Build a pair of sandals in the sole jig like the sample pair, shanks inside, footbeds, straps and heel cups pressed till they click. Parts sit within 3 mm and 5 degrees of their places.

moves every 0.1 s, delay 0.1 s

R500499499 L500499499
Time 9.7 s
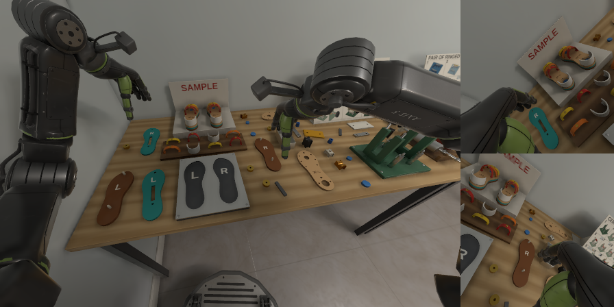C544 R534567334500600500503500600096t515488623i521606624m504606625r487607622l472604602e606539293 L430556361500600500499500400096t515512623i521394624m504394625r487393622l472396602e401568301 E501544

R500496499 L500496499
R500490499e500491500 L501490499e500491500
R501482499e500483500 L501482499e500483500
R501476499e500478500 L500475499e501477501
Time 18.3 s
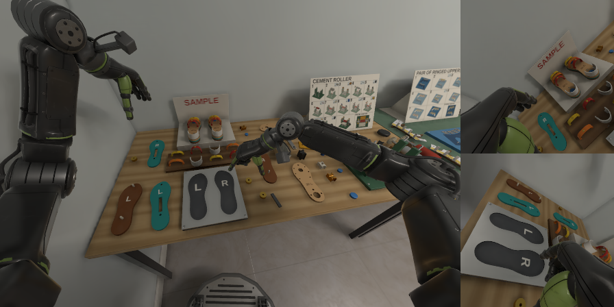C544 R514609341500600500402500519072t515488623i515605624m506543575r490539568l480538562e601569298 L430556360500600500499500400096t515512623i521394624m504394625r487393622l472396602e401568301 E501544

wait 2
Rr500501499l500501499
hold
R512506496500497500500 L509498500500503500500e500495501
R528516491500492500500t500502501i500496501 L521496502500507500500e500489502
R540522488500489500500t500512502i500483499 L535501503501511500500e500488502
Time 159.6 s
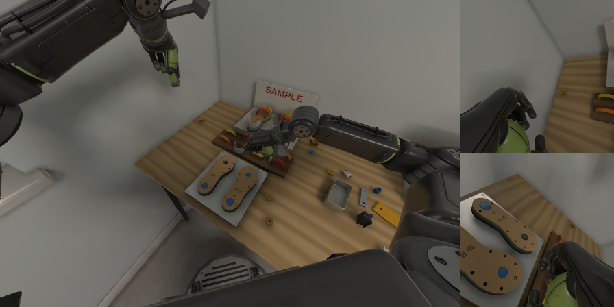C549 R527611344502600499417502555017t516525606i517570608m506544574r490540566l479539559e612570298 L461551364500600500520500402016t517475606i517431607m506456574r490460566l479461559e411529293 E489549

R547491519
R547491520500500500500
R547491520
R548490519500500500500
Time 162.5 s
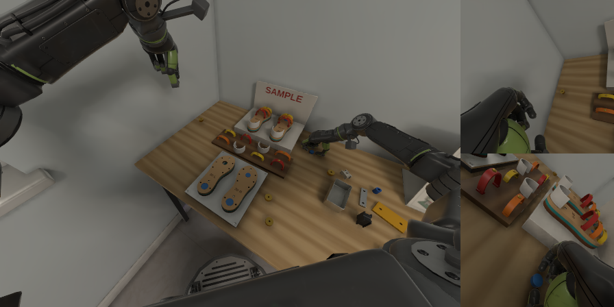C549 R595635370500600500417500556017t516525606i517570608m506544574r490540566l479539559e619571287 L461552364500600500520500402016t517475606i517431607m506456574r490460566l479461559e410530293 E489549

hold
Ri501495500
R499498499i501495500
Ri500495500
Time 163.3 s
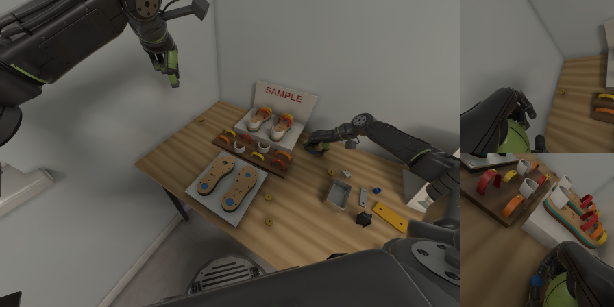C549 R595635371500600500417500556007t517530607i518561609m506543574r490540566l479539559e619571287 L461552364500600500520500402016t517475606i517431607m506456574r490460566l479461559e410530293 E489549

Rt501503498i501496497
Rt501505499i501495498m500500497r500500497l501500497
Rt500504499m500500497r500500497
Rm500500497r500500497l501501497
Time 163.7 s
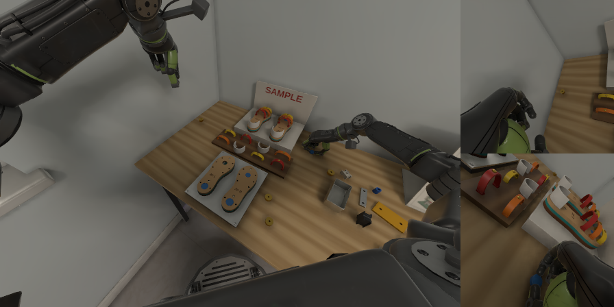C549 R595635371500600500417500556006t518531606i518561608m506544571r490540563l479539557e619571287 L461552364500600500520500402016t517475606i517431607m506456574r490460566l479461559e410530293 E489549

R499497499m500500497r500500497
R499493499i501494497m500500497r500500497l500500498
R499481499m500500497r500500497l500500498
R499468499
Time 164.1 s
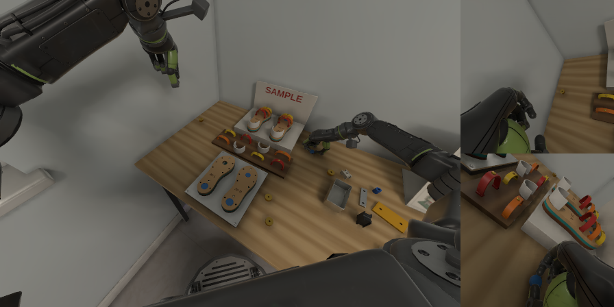C549 R594633370500600500417501556006t518531607i518561608m506544567r491540560l479540554e619570287 L461552364500600500520500402016t517475606i517431607m506456574r490460566l479461559e410530293 E489549

R500455498m500500497r500501498l500501498
R499447498
R494445498
R486449496t500504497m500501499r499501499l500501499
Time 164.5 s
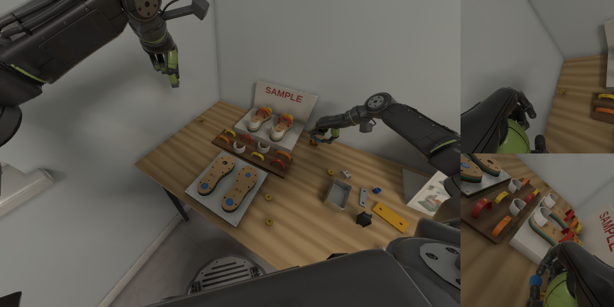C549 R594613370500600500417500556006t518531607i518561608m506544564r491540557l479540552e621565285 L461552364500600500520500402016t517475606i517431607m506456574r490460566l479461559e410530293 E489549

R470467492
R454486489
R447500487r500502499e499500502
R445507487e497502505
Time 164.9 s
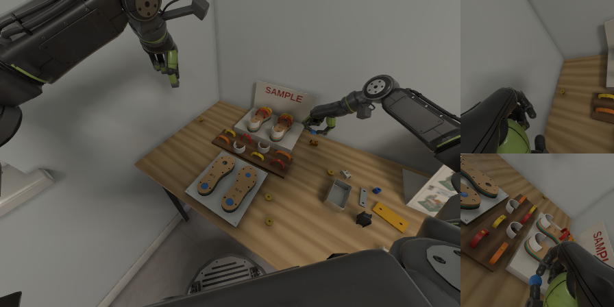C549 R579602367500600500417500556006t518531607i518561608m506545563r490541556l478541551e622562285 L461552364500600500520500402016t517475606i517431607m506456574r490460566l479461559e410530293 E489549

R446509487e495504508
R446510487
R446509487
R446509486
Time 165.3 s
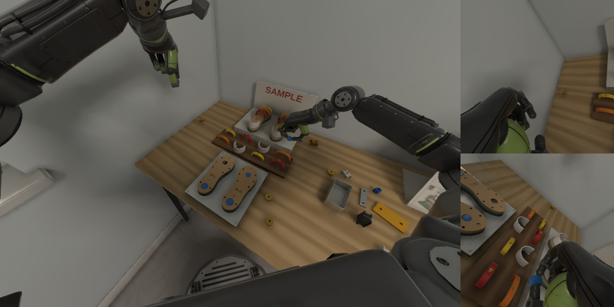C549 R556606362500600500417500556006t518531607i518561608m506545563r490543556l478541551e620563288 L461551364500600500520500402016t517475606i517431607m506456574r490460566l479461559e410530293 E489549

R446509487
R445510487
R446509487
R446509487
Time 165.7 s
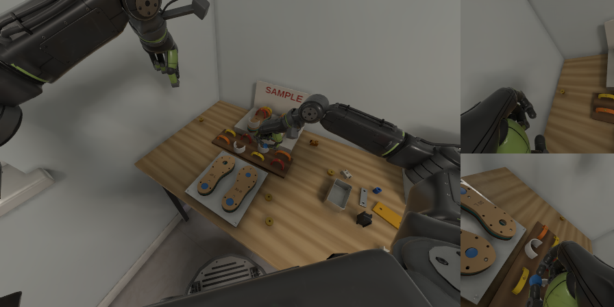C549 R532611357500600499417500555006t518531607i518561608m506545563r490543556l478541551e613568297 L461551364500600500520500402016t517475606i517431607m506456574r490460566l479461559e410530293 E489549

R447509487501500500500e472510524
R447509486
R447508487
R449510488
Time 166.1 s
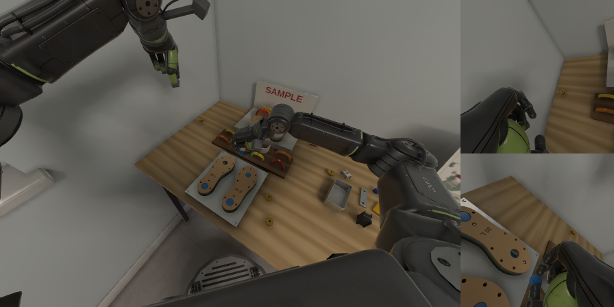C549 R508616351500600500417500555006t518531607i518561608m506545563r490543556l478541551e600574307 L461552364500600500520500402016t517475606i517431607m506456574r490460566l479461559e411530293 E489549

R464512491
R480514494
R492509497
R498503498
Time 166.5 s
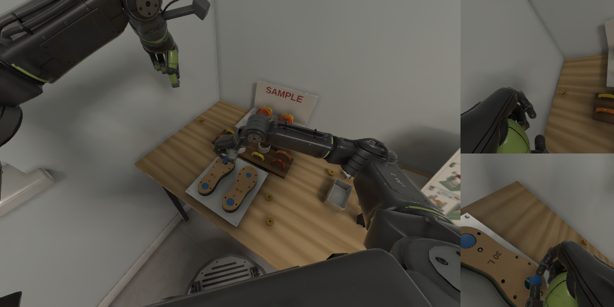C549 R495622348500600500417501555006t518531607i518561608m506545563r490543556l478541551e588579313 L461552364500600500520500402016t517475606i517431607m506456574r490460566l479461559e411530293 E489549

hold
hold
R500503501498500496500
R500507502496500493500
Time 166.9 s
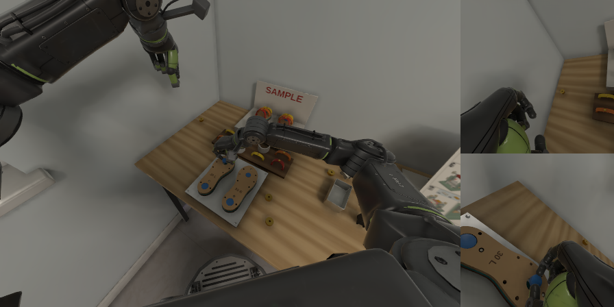C549 R495622348501600500417501555006t518531607i518561608m506545563r490543556l478541551e588580313 L461552364500600500520500402016t517475606i517431607m506456574r490460566l479461559e411530293 E489549

R500506501
R500504500
R500502500
R499501500
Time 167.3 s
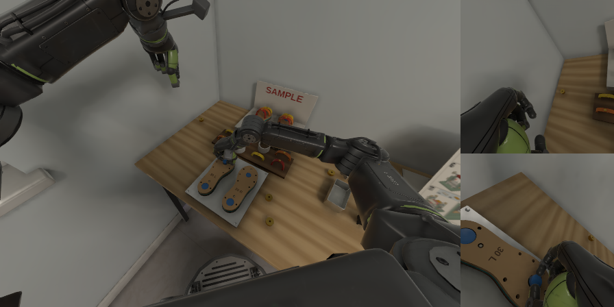C549 R495625349506600496417507555006t518531607i518561608m506545563r490543556l478541551e585580315 L461552364500600500520500402016t517475606i517431607m506456574r490460566l479461559e411530293 E489549

R500500499
R501500499
R501500499
R501500498500500499500t499504498
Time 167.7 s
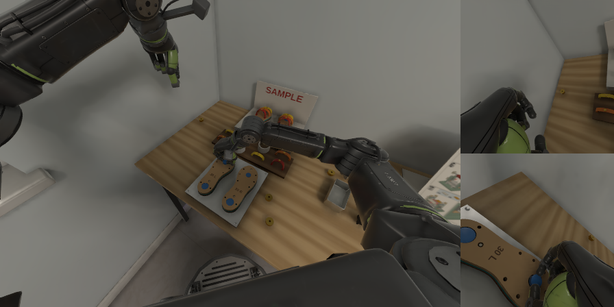C549 R495626349506600496417507555006t518531607i518561608m506545563r490543556l478541551e585580315 L461552364500600500520500402016t517475606i517431607m506456574r490460566l479461559e411530293 E489549

R500500498
R499500498
R499500499
R499500500
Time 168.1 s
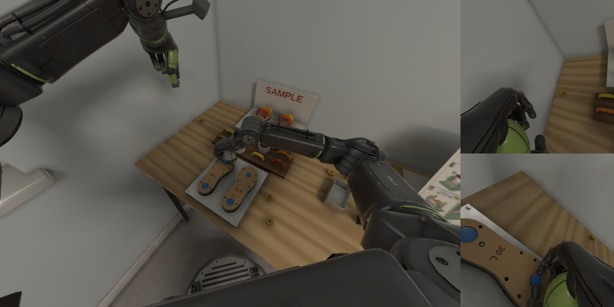C549 R495626349507600496417508555006t518531607i518561608m506545563r490543556l478541551e585580315 L461552364500600500520500402016t517475606i517431607m506456574r490460566l479461559e411530293 E489549

hold
Rt500503498i501496499
R500500499t500501499i500499499
Rt500499500i500501500
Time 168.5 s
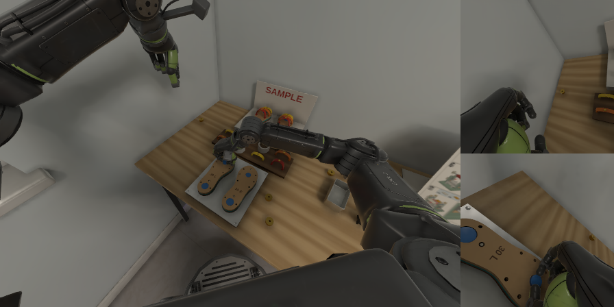C549 R495626349507600496417508555006t518531607i518561608m506545563r490543556l478541551e584580315 L461552364500600500520500402016t517475606i517431607m506456574r490460566l479461559e411530293 E489549

Rt500497500i500504500
Rt499494501i499506500
Rt499495500i498509500m500499505r500500503l500500503
Ri498508500m500500506r500499504l500499503
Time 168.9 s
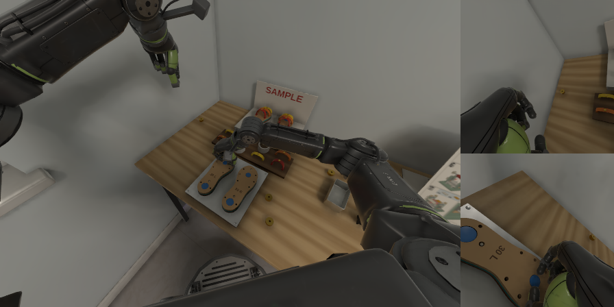C549 R495626349507600496417508555012t517527607i518564607m506545563r490543556l478541551e585580315 L461552364500600500520500402016t517475606i517431607m506456574r490460566l479461559e411530293 E489549

Rt500499499i499507501m500500506r500498507l501498506
Rm500500506r500499504l500499504
R500496500m500499505r500501504l500500503
R500493500i499502501r500500502l500500502
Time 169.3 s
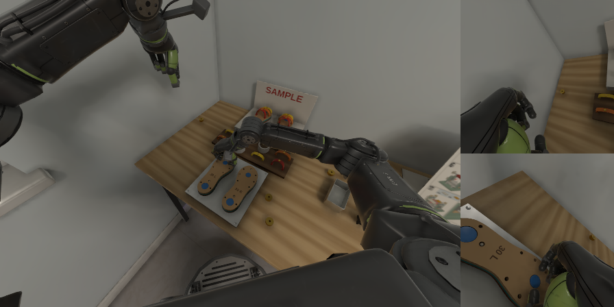C549 R495626349507600496417508555017t517525606i517571607m506544571r490541562l478540557e585580315 L461552364500600500520500402016t517475606i517431607m506456574r490460566l479461559e411530293 E489549

R502485502i500499501m500500502r500500502
R503480504i500497500
R503486503r500499501l500500501
R501495501i500498499r500499501
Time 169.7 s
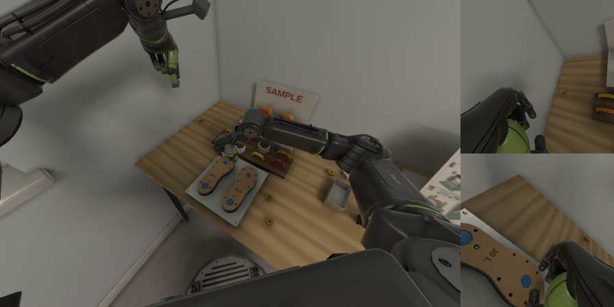C549 R496620350507600496417508555017t517525606i517570608m506544574r490541565l479540558e585578315 L461552364500600500520500402016t517475606i517431607m506456574r490460566l479461559e411530293 E489549

hold
Ri500499500r500500501l501499501
hold
Rt500498504i499503506
Rt501489514i498515515
Rt501475517i498528516
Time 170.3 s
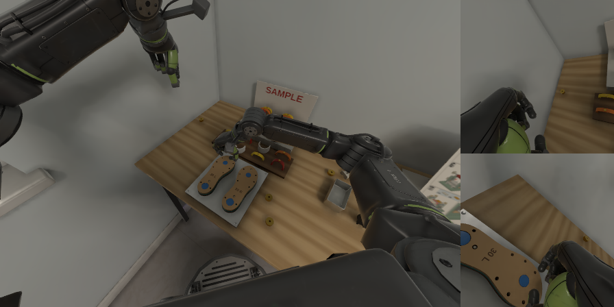C549 R496620351507600496417508555018t517524609i516571612m506544574r490540566l479539560e585577316 L461552364500600500520500402016t517475606i517431607m506456574r490460566l479461559e411530293 E489549

Rt498469512i499531509
Rt499474503
Rt498486499i501509499
Rt499494499
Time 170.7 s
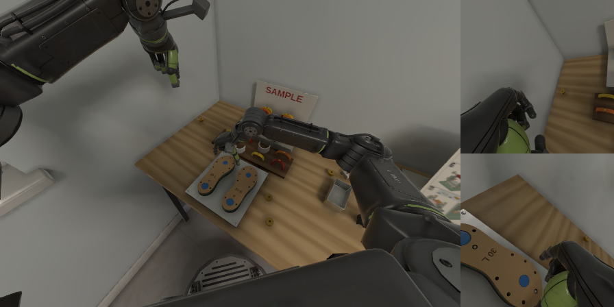C549 R496620351507600496417508555068t517491624i515604624m506544574r490540566l479539560e585577316 L461552364500600500520500402016t517475606i517431607m506456574r490460566l479461559e411530293 E489549

hold
hold
hold
R506490501t500505501i500495501
R513482504500500501500t500512501i500488501
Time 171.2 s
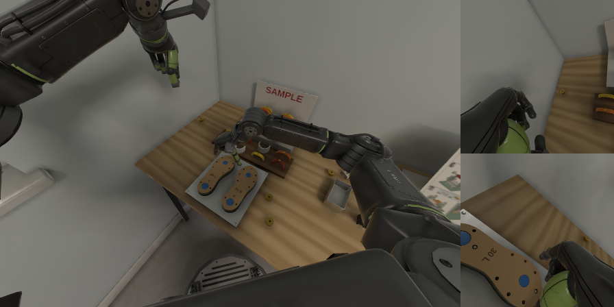C549 R496620351507600496417508555071t515488623i515604624m506544574r490540566l479539560e585577316 L461552364500600500520500402016t517475606i517431607m506456574r490460566l479461559e411530293 E489549

R523485507501500502500t500513501i500488501e518489494
R530494509t500513500
R534498511501500502500t500503500i500502499
R534499511501500502500t500508500i500495500m500500498r500500498l500501498
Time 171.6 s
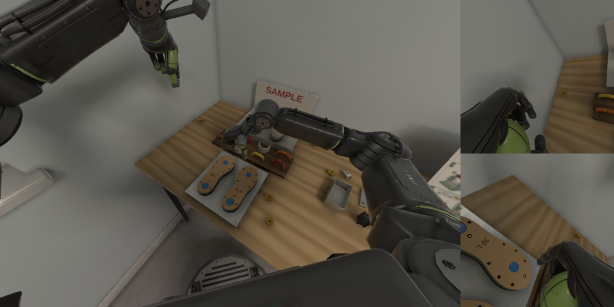C549 R506615354505600497417506555050t516502624i515591626m506544574r490540566l479539560e593574313 L461552364500600500520500402016t517475606i517431607m506456574r490460566l479461559e411530293 E489549

R534498511501500502500t499503500i499496500m499500500r499500500l500501500
R533498511501500502500m500500501
R533499511t500504500i500497500m500500501l500499500
R531499510501500501500t500499500i500500499l500499500
